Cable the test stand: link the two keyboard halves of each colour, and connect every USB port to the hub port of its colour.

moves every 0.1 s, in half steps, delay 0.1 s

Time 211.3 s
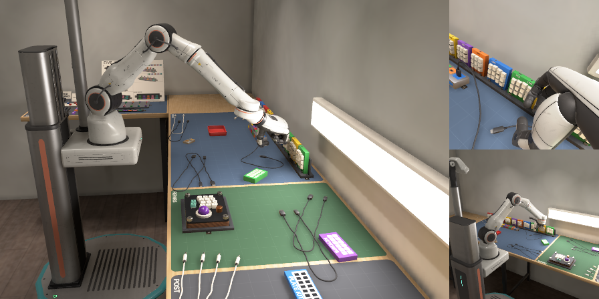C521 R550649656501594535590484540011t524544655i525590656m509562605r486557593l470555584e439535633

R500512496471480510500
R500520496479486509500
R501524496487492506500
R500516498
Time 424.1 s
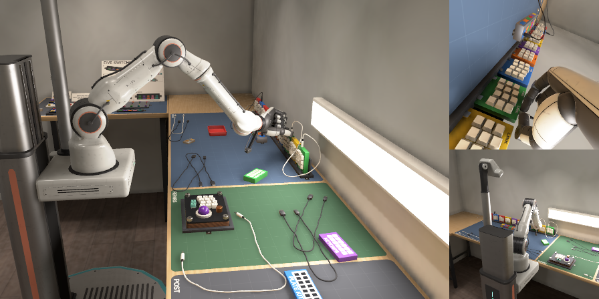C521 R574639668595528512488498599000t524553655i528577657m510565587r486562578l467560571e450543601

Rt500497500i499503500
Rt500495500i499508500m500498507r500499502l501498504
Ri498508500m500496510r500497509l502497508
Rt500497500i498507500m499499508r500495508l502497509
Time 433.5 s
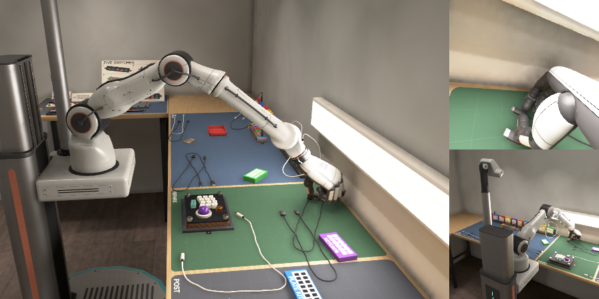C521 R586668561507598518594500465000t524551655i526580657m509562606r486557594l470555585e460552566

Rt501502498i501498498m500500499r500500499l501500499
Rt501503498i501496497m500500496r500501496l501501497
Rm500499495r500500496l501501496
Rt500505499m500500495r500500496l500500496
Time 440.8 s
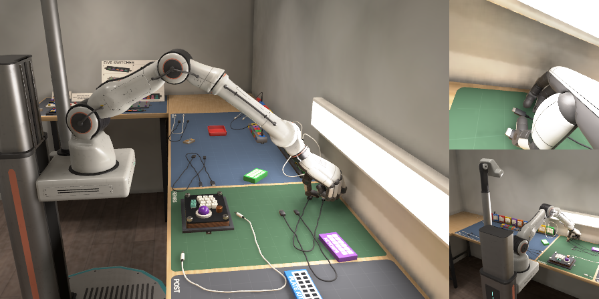C521 R586667562506598517594500467010t524544655i525589656m509562605r486557594l470556585e460551567

hold
hold
Rt500499500
hold
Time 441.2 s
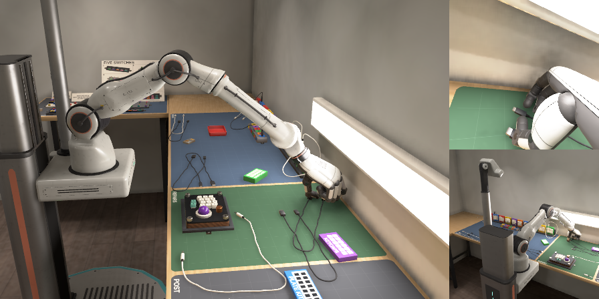C521 R586668562506598517594500467009t525545655i525589656m509562605r486557594l470556585e460551567

hold
R496502500
R496500500t499499501
hold
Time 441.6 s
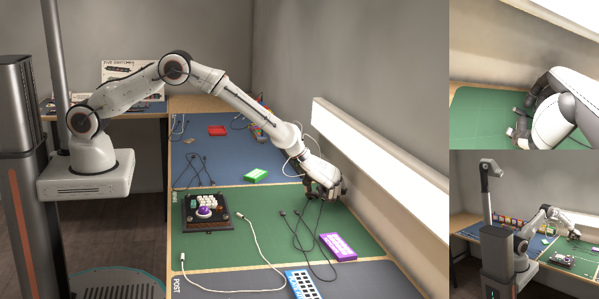C521 R586668562506598517594500467009t525545654i525589656m509562605r486557594l470556585e460551566

R498500500
hold
Rt500505500i500495500
hold
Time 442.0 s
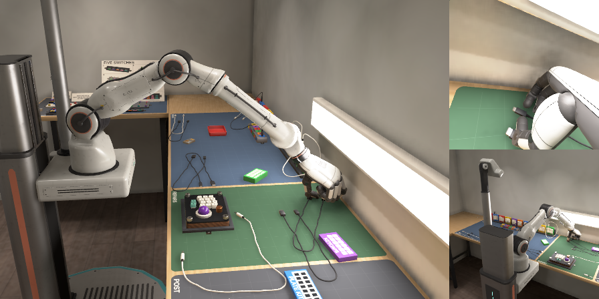C521 R586668562506598517594500467010t524544655i525589656m509562605r486557594l470556585e460551567

Ri500495500
Rt500502500i501495500
Rt500502500i501495500
Rt500502500i501495500
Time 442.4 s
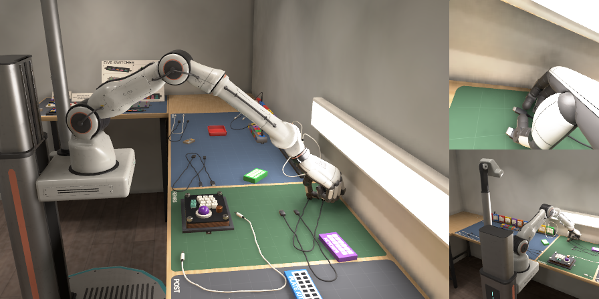C521 R586668562506598517594500467002t525549654i525584657m509562605r486557594l470556585e460551567

Rt499503500i500495500
Rt499504500i500495500
Rt500499500i500499500
Rt501502499i501497498m500500499r500500499l500500499
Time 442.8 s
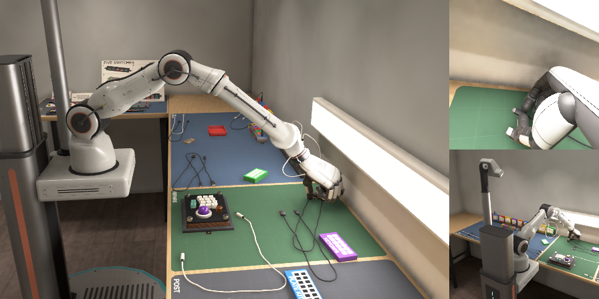C521 R586668562507598517594499467000t524551655i526579658m509561605r486557594l470556585e460551567

Rt501504497i501495496m500500496r500500496l501500496
Rt501507497i501494496m500500495
Rm500500495r500500496l501501496
Ri501493497m500500495r500500496l501501496
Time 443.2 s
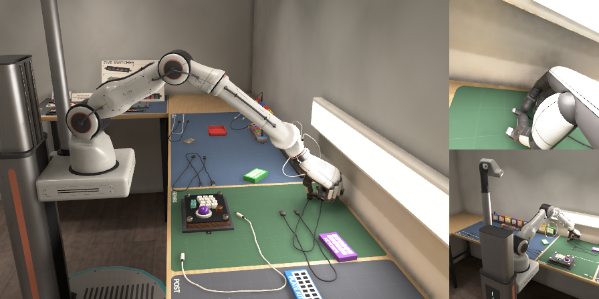C521 R586668562507598517594499467000t525551655i526579656m509562601r486557590l470556581e460551567

Rm500500496r500500496
Rm500500496r500501496l500501497
Rm500500496r500501496l500501497
R498494500t501512494i502490494m500500496l500501497
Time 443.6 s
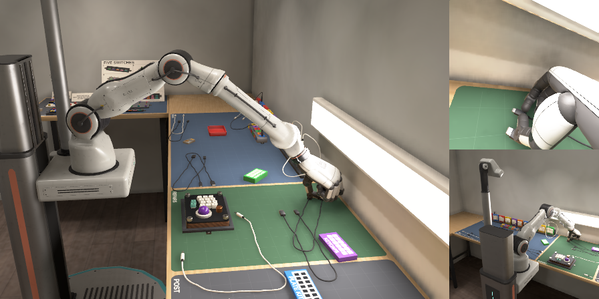C521 R586668562507598517594499467000t524551655i526578657m509562596r486557585l470557577e460551567

R498486500t502517491i503485491m500501497r499501497l500501497
R498476500m500501497
R498468500t503518491i503484491m500502498r499502498l500501498
R498472500m500501498
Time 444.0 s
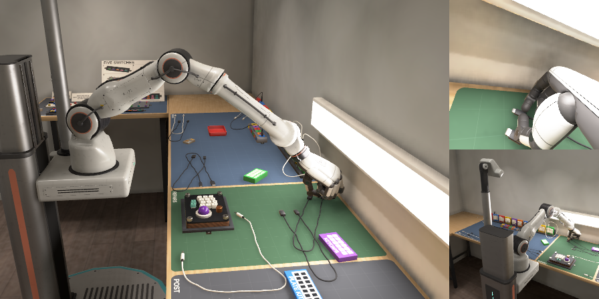C521 R586666562507598517594499467000t524551655i526578657m509563591r486558581l469559574e459550567

R498482500r500502498
hold
hold
R498494500t503521489i504481489
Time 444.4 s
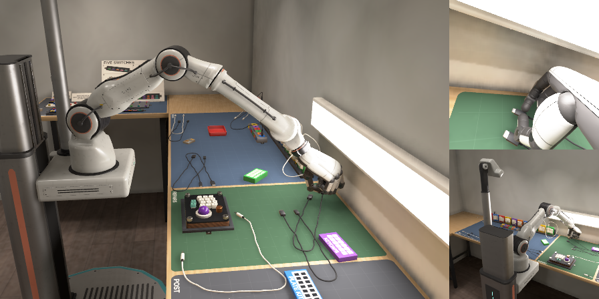C521 R586662562507598517594499467000t524551655i526578657m509564589r486560580l469559572e458548567

R496486500t505530482i506473481r500501500
R494482499t505531481i506472480
R492480499t506533480i507471479
R492480499
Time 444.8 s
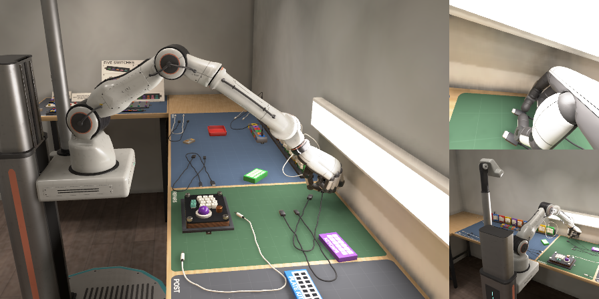C521 R585660562507598517594499467000t524551655i526578657m509564589r486561580l469559572e457547567

R490480499
R492488499
hold
hold
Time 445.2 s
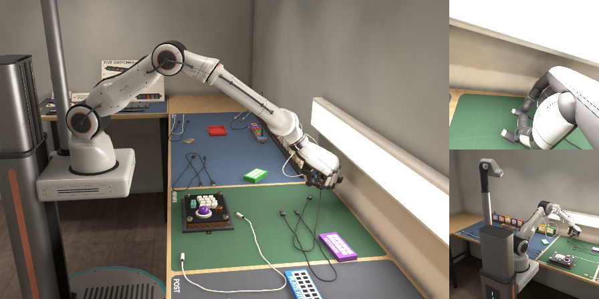C521 R584656562507598517594499467000t524551656i526578657m509564589r486561580l469559572e455544567

hold
R480488500500500502500
R460476501500498504500
R443460511496494502500
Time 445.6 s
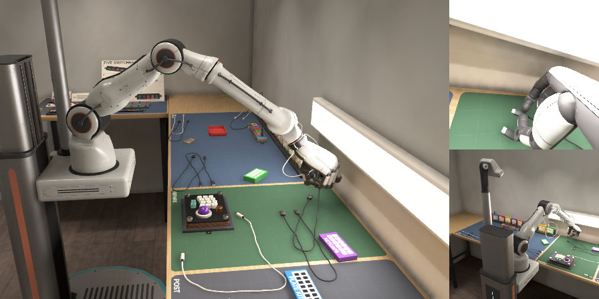C521 R581655562506598517594500467000t524551656i526578657m509564589r486561580l469559572e454543567

R436452524492488499500
R440446539487480495500
R449448546483474494500
R462456551481470492500
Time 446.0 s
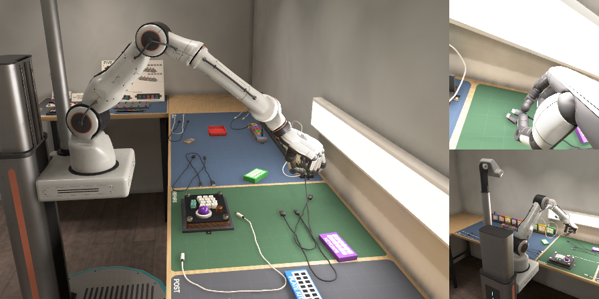C521 R569645568507599511597495478000t524551656i526578657m509564589r486561580l469559572e443530569

R468460554481470490500
R475464557482470488500
R479466557482470488500
R483470558482470488500
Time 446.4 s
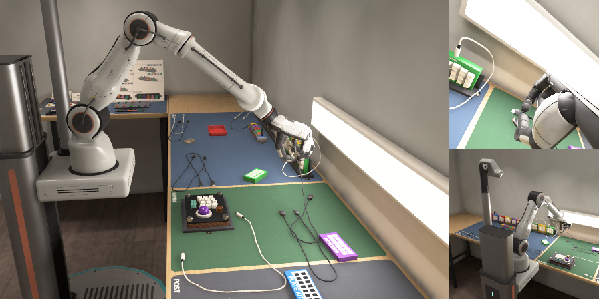C521 R563637579515599498599485502000t524551656i526578657m509564589r486561580l469559572e434522574

R485474558482472488500
R489482546487480491500
R494488531491486495500
R495490527493490495500
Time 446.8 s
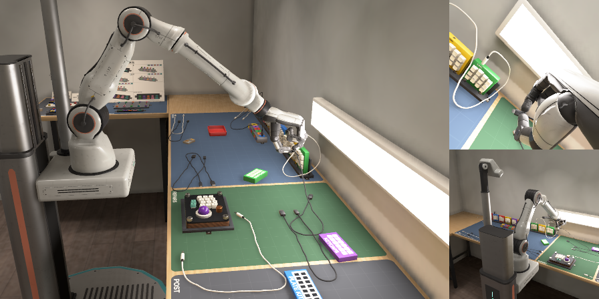C521 R561632588524597489595479522000t524551656i526578657m509564589r486561580l469559572e428519577

R495490527495490495500
R493490527495488495500
R492488537491482491500
R492484551486476488500
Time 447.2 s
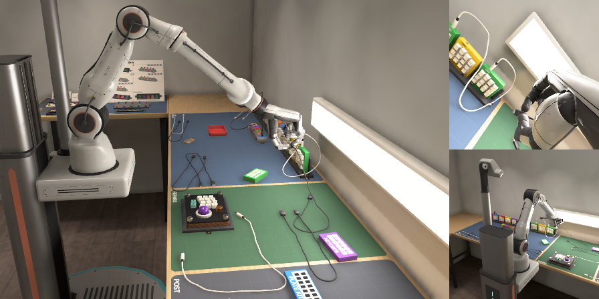C521 R561630594529595486592476531000t524551656i526578657m509564589r486561580l469559572e427518578

R491482559484472486500
R493484563482472484500
R493486563482472484500
R493490563482472484500
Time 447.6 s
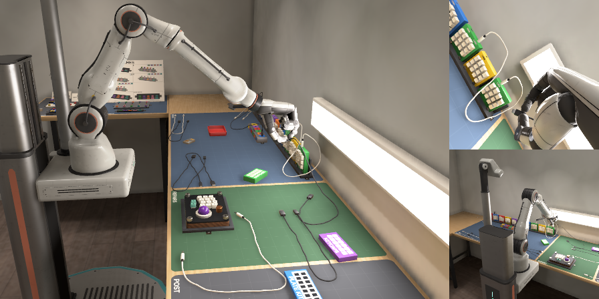C521 R560626606543588482580472553000t524551656i526578657m509564589r486561580l469559572e424517581

R495490563484472484500
R498492565484472482500t507533478i507471480
R498494565484474482500
R498496565484474482500
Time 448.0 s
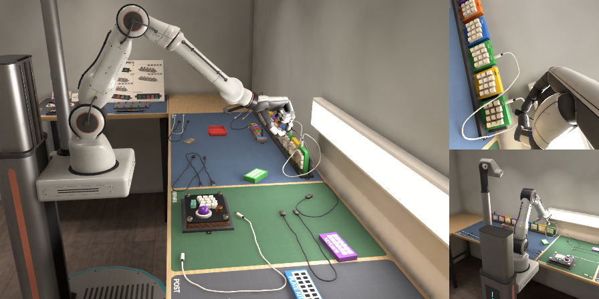C521 R561624620558579480563471572000t524551656i526578658m509564589r486561580l469559572e424517584

R498498565484474480500
R500500564484474480500
R502500564484474480500
R502502566483474478500
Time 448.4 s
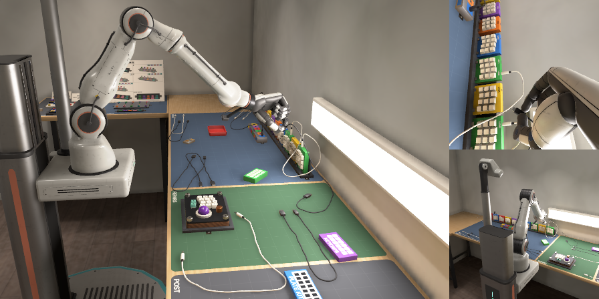C521 R562623635572567483544475586000t526551656i526578658m509564589r486561580l469559572e426519588

R504506566483474478500
R504508568483476478500
R506510568483476476500
R506512568485476476500
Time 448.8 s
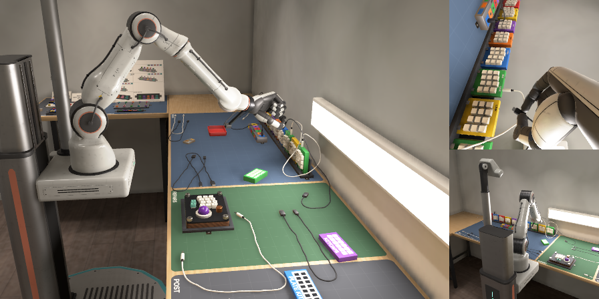C521 R564624651585552489523482596000t526551656i526578658m509564589r486561580l469559572e431523594

R508514568485476476500
R512518569485476474500
R514522567487478473500
R516524565489480473500
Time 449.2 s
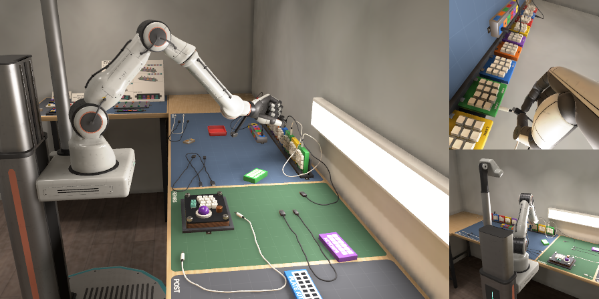C521 R567627667594534500504492600000t526551656i526578658m509564589r486561580l469559572e438530600

R519522554491484479500
R519520540496490486500
R517512524
R516508512502498498500
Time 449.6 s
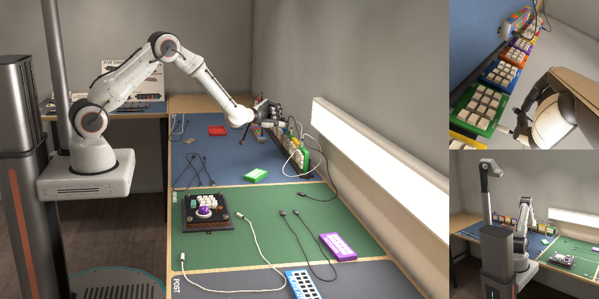C521 R571632679597522507493497600000t526551656i526578658m509564589r486561580l469559572e445540606

R512502503
hold
hold
R498498498
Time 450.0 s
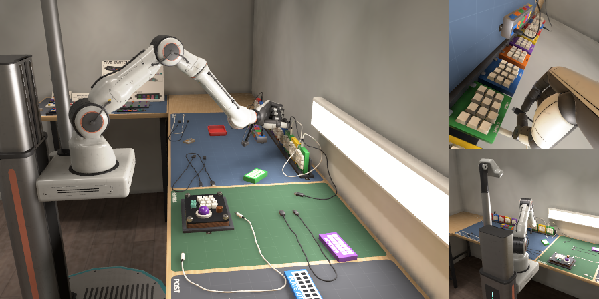C521 R573633680597521508493497600000t526551656i526578658m509564589r486561580l469559572e447543607

hold
hold
hold
Rt504533477
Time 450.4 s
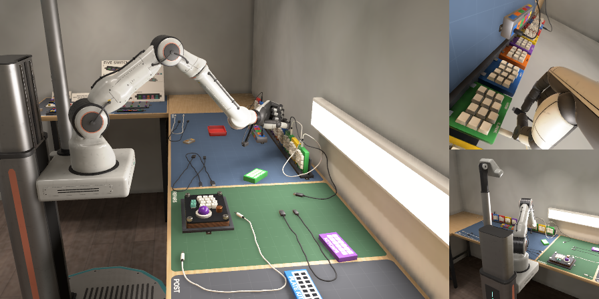C521 R573633680597521508493497600000t526551656i526578658m509564589r486561580l469559572e447543607

hold
hold
R500500498492502497500
R500502500483504496500
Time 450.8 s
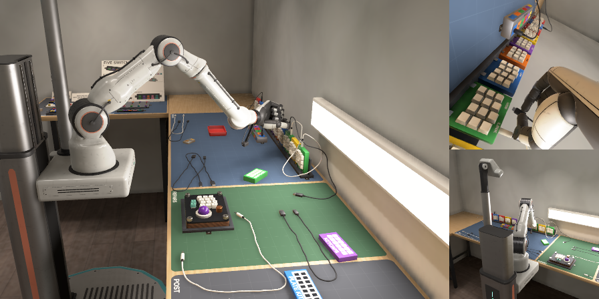C521 R573633680598521507493498600000t526551656i526578658m509564589r486561580l469559572e447543607

R500504502482506498500
R500504500482506498500
R498504500488504499500
R498502498
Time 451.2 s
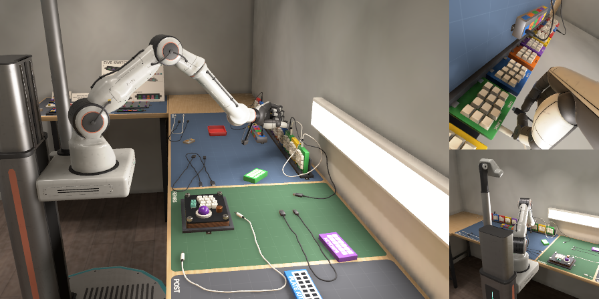C521 R574634680598519501497511599000t526551656i526578658m509564589r486561580l469559572e446543609

R498502496
R498502496
hold
R496498496
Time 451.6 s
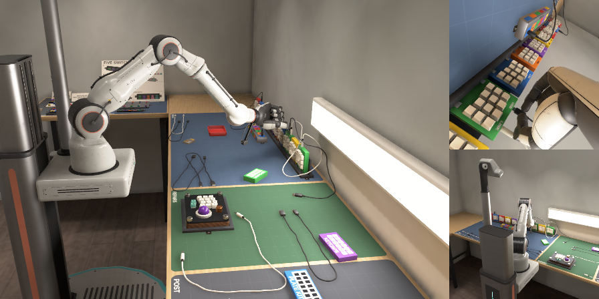C521 R574635680598519500497512599000t526551656i526578658m509564589r486561580l469559572e446543610

hold
R496500496
R496500498
hold
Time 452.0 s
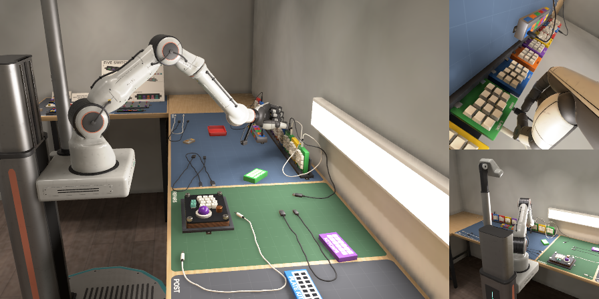C521 R573635680598519500497512599000t526551656i526578658m509564589r486561580l469559572e445543610

hold
R498502498
hold
R500504498
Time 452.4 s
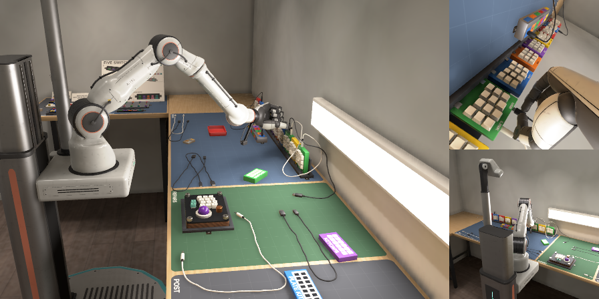C521 R573635680598519500497512599000t526551656i526578658m509564589r486561580l469559572e445543610

R500506498
R498510498500500500500
R498512496
R498514496
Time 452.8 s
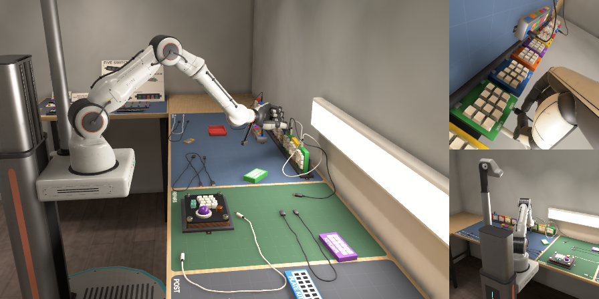C521 R573635680598519501497512599000t525551656i526578658m509564589r486561580l469559572e446543610

hold
hold
Rt504533477i507471481
hold
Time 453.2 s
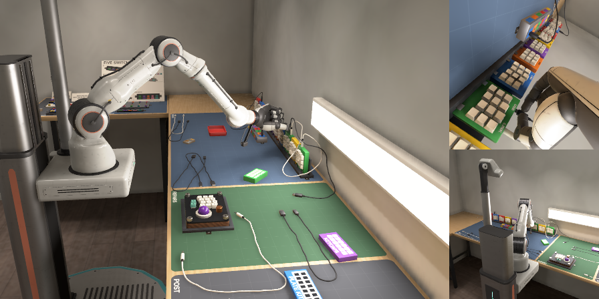C521 R573637680598519500497512599000t525551656i526578658m509564589r486561580l469559572e446544610

hold
Ri507470478
Rt505524486i508467473
Rt504511502i507473478
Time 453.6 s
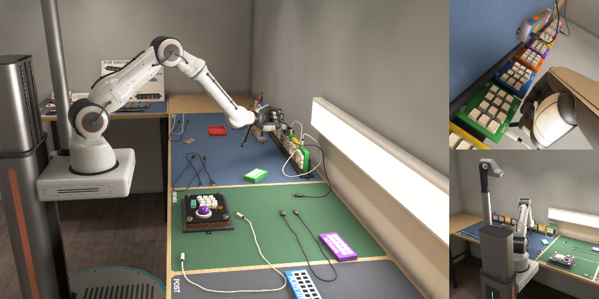C521 R573638680598519500497512599000t526575637i527571656m509564589r486561580l469559572e446544610

Rt502506507
Ri506475481
Rt502506505i506474479
hold
